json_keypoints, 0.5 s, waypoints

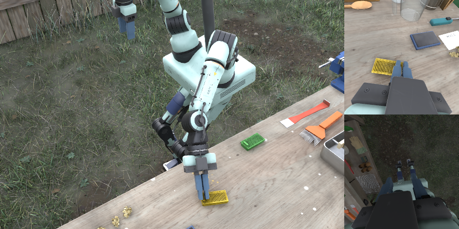R 297 17 245, 0 0 -100, 0 -100 0, 52. L 408 664 35, 31 67 -67, 90 -43 0, 8. Camera 838 1157 967, -40 -61 -68, -83 55 -1
{"right": {"points": [296.9, 17.0, 364.8, 296.9, 52.8, 244.8, 296.9, -18.7, 244.8]}, "left": {"points": [369.9, 584.0, 115.5, 420.3, 658.5, 34.9, 395.1, 670.4, 35.0]}}

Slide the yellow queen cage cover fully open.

{"right": {"points": [295.5, 10.1, 362.2, 296.5, 55.4, 245.5, 298.1, -15.9, 239.8]}, "left": {"points": [369.7, 583.2, 136.3, 419.0, 658.2, 55.6, 395.9, 669.1, 55.6]}}
